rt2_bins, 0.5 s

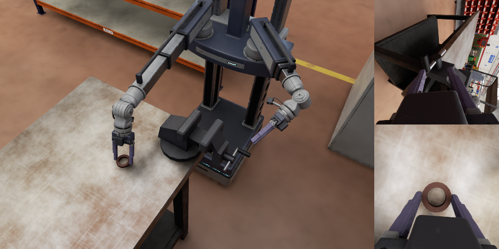R 855 -59 19, 32 8 -94, 24 -97 0, 59. L 557 380 127, 78 -38 -49, 53 0 85, 44. Camera 1289 520 1088, -53 -33 -78, -53 85 0

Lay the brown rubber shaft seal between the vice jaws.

0 127 128 152 141 76 127 76 128 128 128 128 128 128 115
